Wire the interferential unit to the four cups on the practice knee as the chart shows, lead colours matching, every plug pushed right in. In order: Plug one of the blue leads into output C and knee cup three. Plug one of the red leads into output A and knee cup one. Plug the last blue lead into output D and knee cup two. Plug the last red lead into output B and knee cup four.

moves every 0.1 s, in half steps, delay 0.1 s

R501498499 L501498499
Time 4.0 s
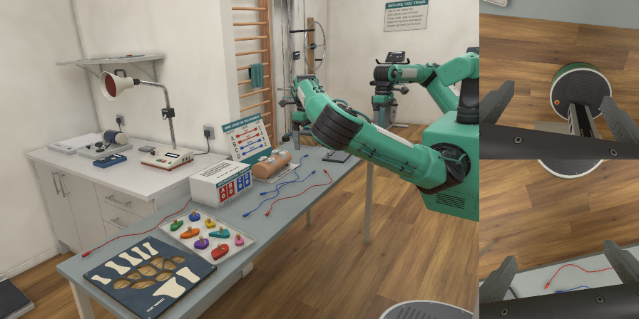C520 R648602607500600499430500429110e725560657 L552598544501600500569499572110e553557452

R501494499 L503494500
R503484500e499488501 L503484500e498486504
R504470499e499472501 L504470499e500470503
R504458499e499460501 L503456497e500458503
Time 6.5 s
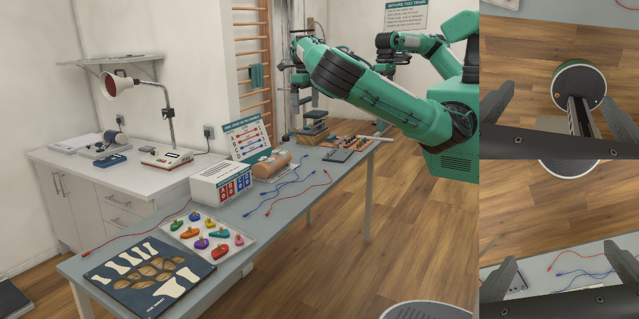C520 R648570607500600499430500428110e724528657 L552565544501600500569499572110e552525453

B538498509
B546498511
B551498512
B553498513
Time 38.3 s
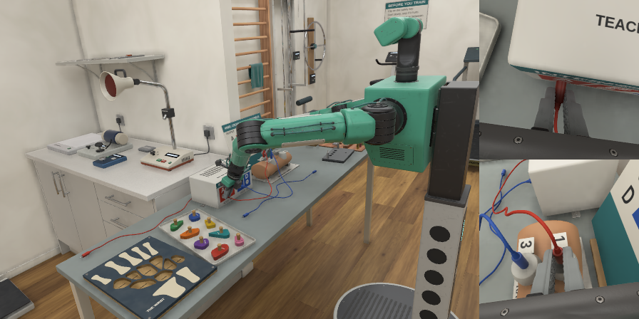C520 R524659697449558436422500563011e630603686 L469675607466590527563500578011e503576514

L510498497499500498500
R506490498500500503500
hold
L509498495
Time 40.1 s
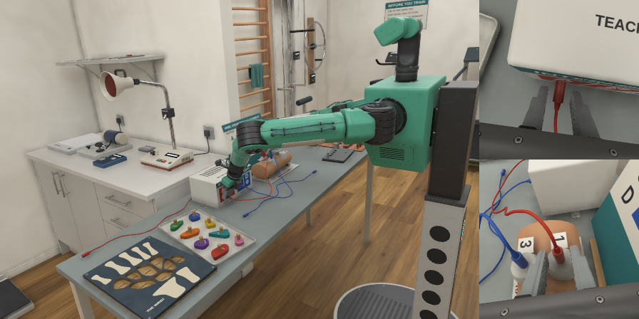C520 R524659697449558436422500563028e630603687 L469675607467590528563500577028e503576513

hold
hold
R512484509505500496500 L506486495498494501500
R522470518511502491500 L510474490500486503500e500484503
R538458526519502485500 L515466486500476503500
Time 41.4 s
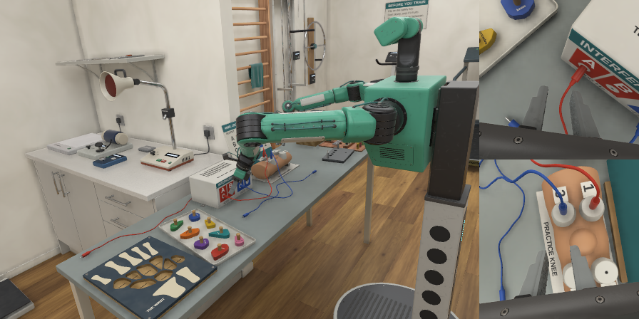C520 R550648699473591468424500565028e655578702 L477665598454589506516501599028e503570513

R576518476530500474500 L527498469498460501500
R574522478529502472500 L527500469500460503500
R572526479529502472500 L527502469500462503500e501506512
R571532480529502475500 L528504468500462503500e500506513
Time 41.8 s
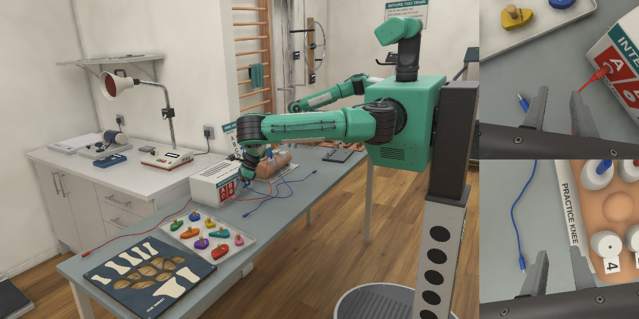C520 R565652695491599489425501566028e660570704 L482664591453588492486502599028e503572514

R568536480529502475500 L527504469500460503500e500510513
R566540481530502474500 L528508471501460502500e500510513
R562544482529502472500 L526516472500460500500
R558544483530502474500 L522520476498460501500
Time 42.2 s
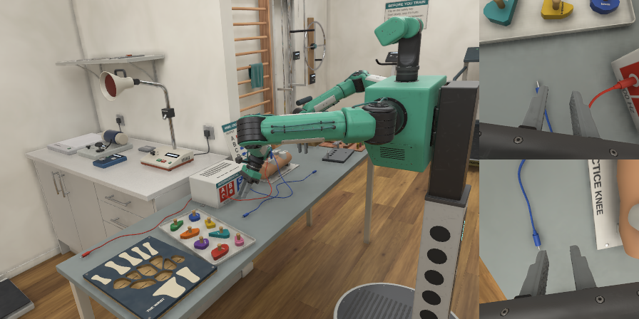C520 R580660691509599510426500567028e658567703 L488666585456587479459501591028e503573515

R555548485529502475500e450508485 L518526481498462501500
R541548491526502477500 L513526487500466503500
R526544495521502481500 L508524491500472503500
R513536497515502486500 L503520495500480500500
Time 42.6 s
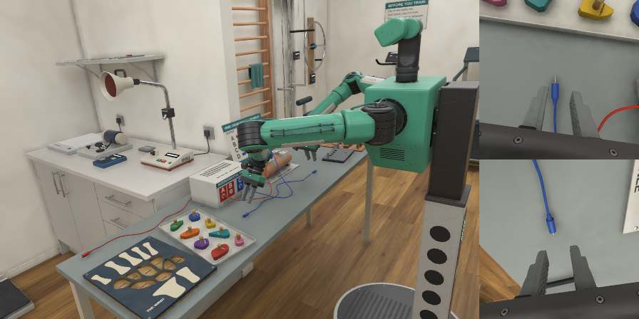C520 R591670688527592530427500568028e649568700 L491671581462587467436501576028e503578518

R507528499511500491500e473532491 L503516498500488500500
R503514500e488522497 L502508499
R503504498502500499500e496512498
hold
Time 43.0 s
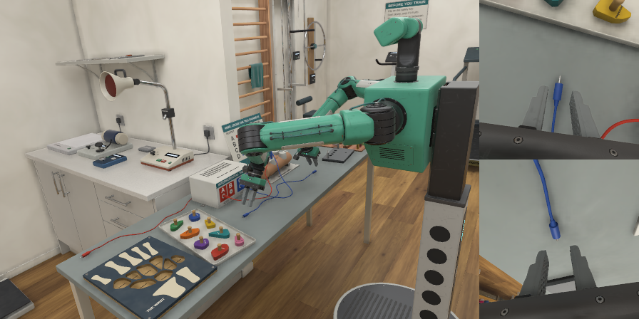C520 R592676688534587537427499568028e643573698 L492675581466586463428501569028e504581520

hold
hold
hold
R501498502
R500500503
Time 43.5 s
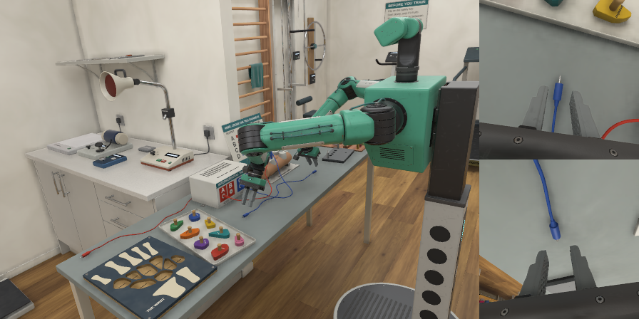C520 R592676688534587537427499568028e643574698 L492675580465586463428501569028e504581520

hold
hold
hold
R505518496 L499520496
R506538495499500498500 L496540495503498500500
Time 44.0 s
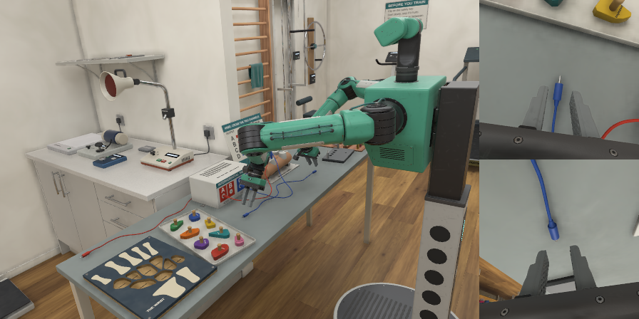C520 R592676688534587537427499568028e643574698 L492675580465586463428501569028e504581520

R506546495 L496548495e504526512
R503540498 L499542498e505520519
R504530499 L502530499
R503518498 L504518499
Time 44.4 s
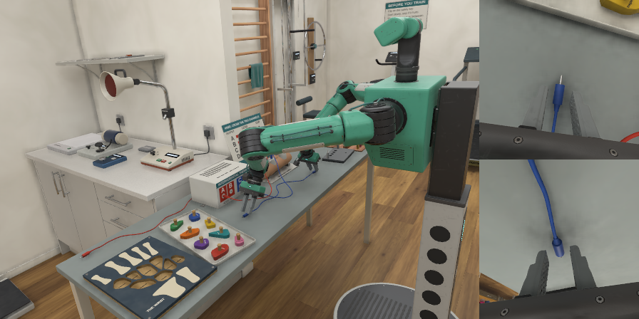C520 R593685688535586536427500568028e641579697 L491684580466587464427500569028e504586522

R502506499 L502506499
hold
hold
R500500500498500501472 L502502499500500500471
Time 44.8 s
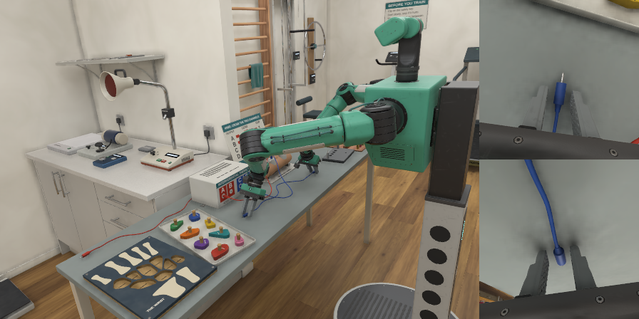C520 R593687688535586537427500568028e640581697 L491686580466587464427500569028e505587523

hold
hold
R500500500
L497502500
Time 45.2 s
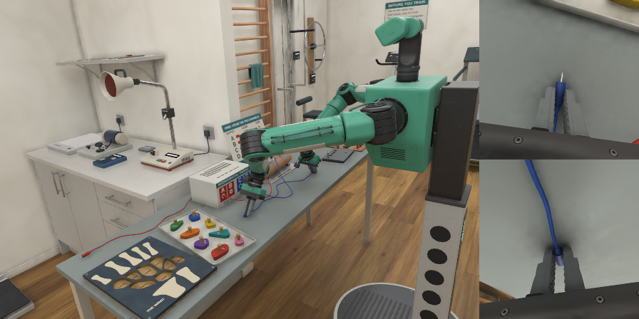C520 R593687687534587536427501568011e641581697 L491686580466587464427500569011e505587523

hold
hold
R499484498498500504500 L497484500501506502500
R497466500493502511500 L498466504501512502500
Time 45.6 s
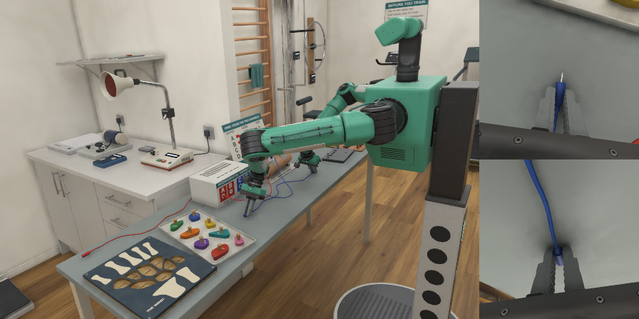C520 R593687687534587536427501568011e641581697 L491686580466587464428500569011e505587523

R491448502484502518500 L503452513500522500500
R485440507478504524500 L509448528500530500500
R476438511475504527500 L512450541500534500500
R470442516474504528500 L512460551500536500500e502476529
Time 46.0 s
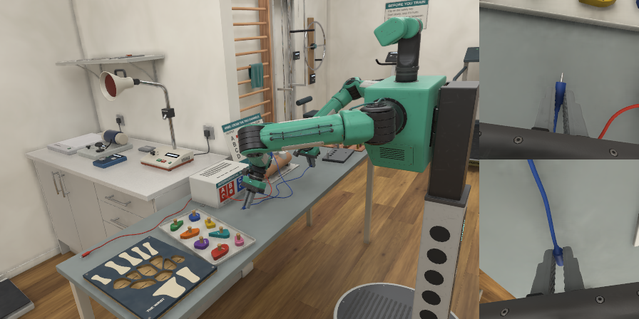C520 R590677689522595524429498570011e650575701 L491677584460587471441500581011e504582521

R464446518475502530500 L513468556500536500500e503474533
R462446520475504530500 L513472556500536500500
R460446521475504530500 L514474557500536500500
R459446522475502530500 L516474559501536502500
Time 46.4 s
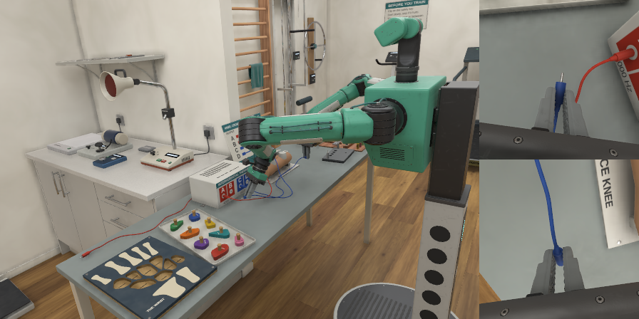C520 R582665693502600506431497573011e663572705 L494671596454587482464500593011e504577526

R460448524475502527500e531500504 L516476559500536500500
R457450523474504528500e522504503 L516478559500536500500
R454452526475504530500 L514478560500536500500
R453456527475504530500 L517478560501536502500
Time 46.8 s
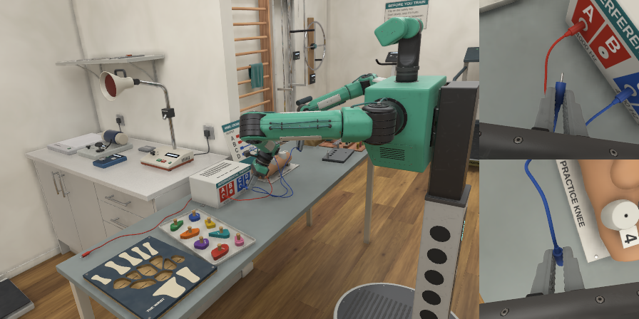C520 R573655698481597487434497575011e671572706 L497666609450587495490500599011e506574532

R451460531477504528500 L516478559503536500500e508488529
R446464532475504530500 L517480560502536499500e509484531
R445472533475502530500 L517484560500536500500
R443480534475502530500 L518490559500536500500
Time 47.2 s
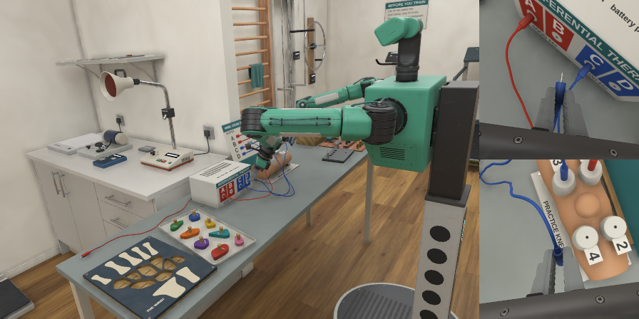C520 R562647706461587471436497577011e673577706 L500662622451587508516500599011e507571537

R442486536477504528500 L517496560500536500500
R444494536477504528500 L517508558500536500500
R444500536475504530500 L514526547503536500500
R446506535474504528500 L511542537503536500500
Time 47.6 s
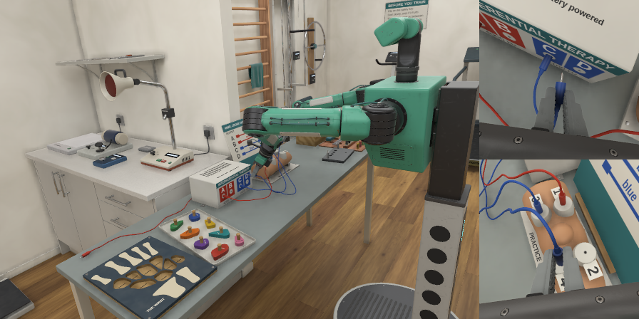C520 R550645714444571458439498579011e667587704 L503663635454587521542500591011e509572543

R457514526478504524500 L505546519500530500500
R468522517483504521500 L503542508500526500500e503520508
R485524507487504515500 L502534499502518499500e501516502
R494520499493502511500 L502524499502512499500e501516502
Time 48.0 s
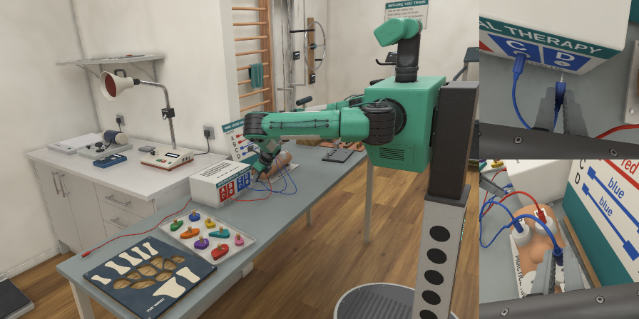C520 R541649720432553450441500581011e657598700 L504672640460587530560500580011e510577545

R500510497 L500512497500506500500e503510508
R502504496498500501500 Le502504506
hold
hold
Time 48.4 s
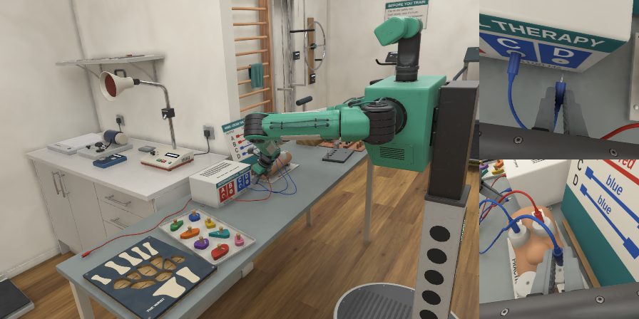C520 R541652720430550449441500581011e656602698 L504675640461587532563500577011e510578545

hold
hold
R501496494
R499494493 L499498496
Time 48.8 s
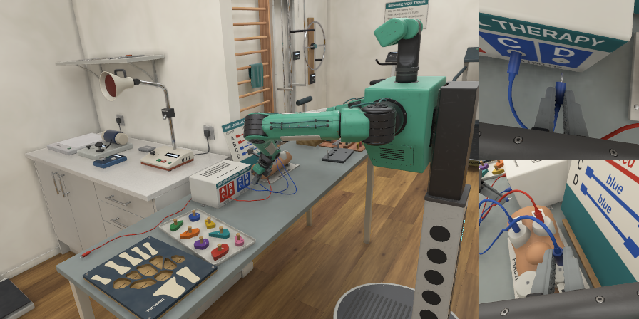C520 R541652720430550449441501581011e656603698 L504675640461587532563500578011e510578545

hold
hold
hold
R505504493501500502500 L494498499
R508510491 L488498501
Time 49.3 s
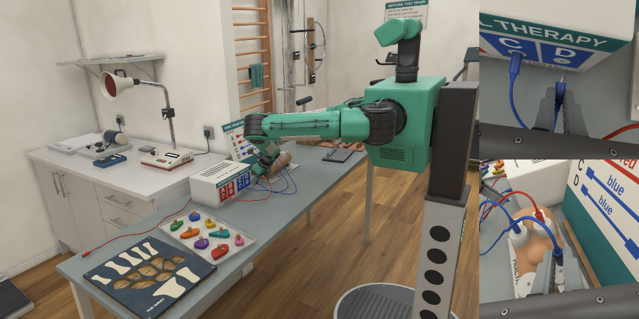C520 R541652720430550449441501581011e656602699 L504675640461587532563500578011e510578545

R507512492 L487498503
R503510498 L491498505
R500508497 L492498503
R500508497 L492498503
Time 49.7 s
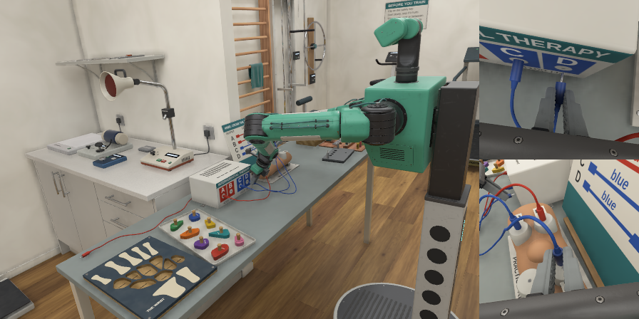C520 R542654719430549449441500581011e657604698 L502675641461587532563500578011e510578545

R500508497502500499500 L492498503
R500508497 L494498505501500502500
R502510499 L491498505
R502514499500500497500 L488498507
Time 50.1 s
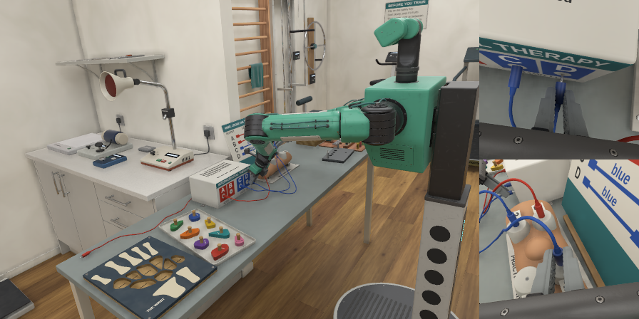C520 R541656719430550449441500581011e656605698 L500675642461587532563500578011e510579546

R502518499502500496500 L486498508502500503500
R502518499 L486498508
R502514499
hold
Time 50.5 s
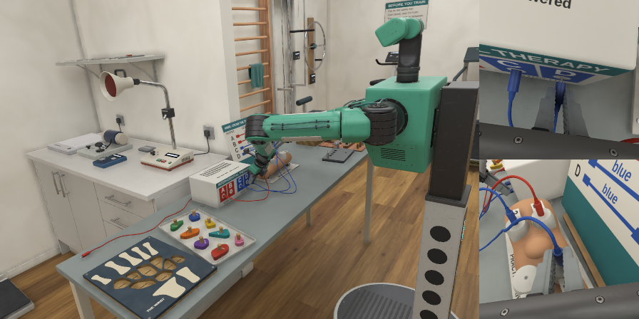C520 R541657719430550449441500581011e655605697 L499675642461586532563500577011e510580546

hold
R502520499502500496500 L486496508
R501526502 L483496511
R501530502502500493500 L480498513
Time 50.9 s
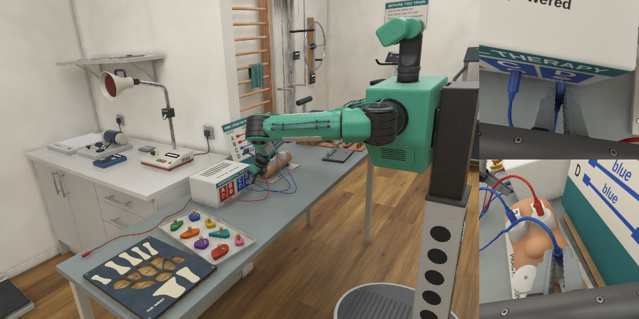C520 R541657719430550449441499581011e654606697 L499675642461587532563500577011e510580546

R501534502 L477498516504498505500
R501538502504500492500 L475498517
R501540502 L474498515
R501540502 L472498517
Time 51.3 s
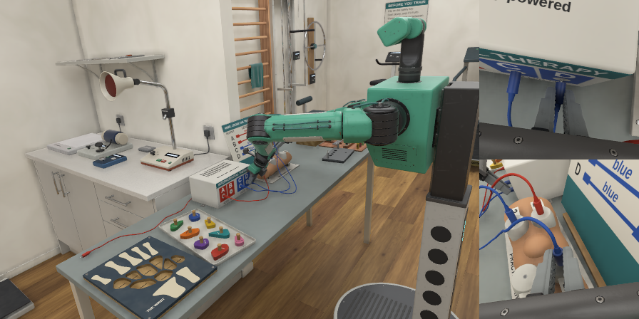C520 R541658719430550449441500581011e652606696 L499675643462587531563500578011e511580547

hold
R501536502504500492500
hold
hold
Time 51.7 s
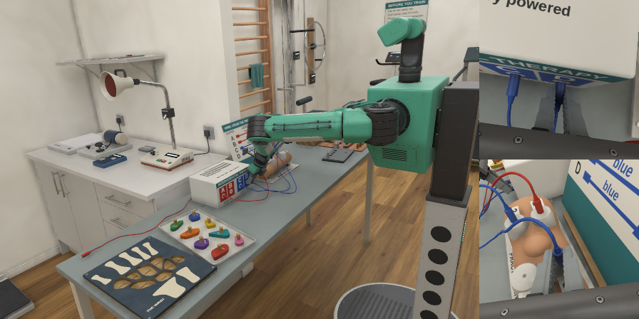C520 R541659719430550449441500581011e651607696 L498675643462587531563500578011e511581548

hold
R503526500e500496500 L485498510
R503518500502502496500e505496503 L491498505502500503500
R503508498502502499500 L497498500501500502500
R503498498503500500500 L503498498500500500500
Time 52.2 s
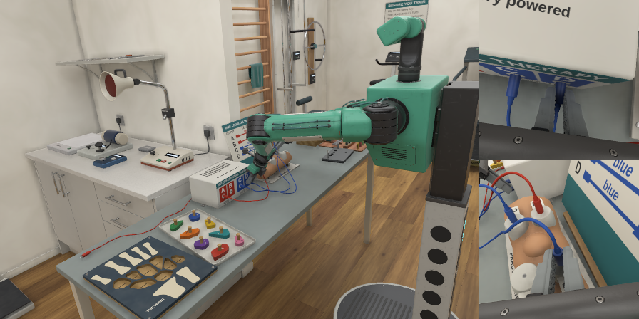C520 R541659719430550448441501581011e652606696 L498675643461587531563500578011e511580547

R502494496503500500500 L506498495
R502490496501500502500 L509498493
L509496493499502498500
hold
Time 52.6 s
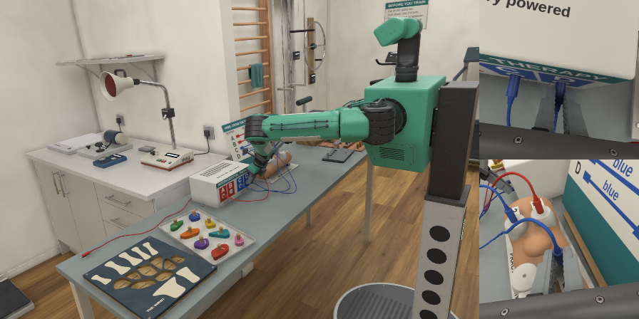C520 R541659719430550448441500581011e655605697 L498675643461587531563500578011e510580546

hold
R502492496501502502517 L506498495500500500517
R503496498 L503498498
R503500498 L500496497
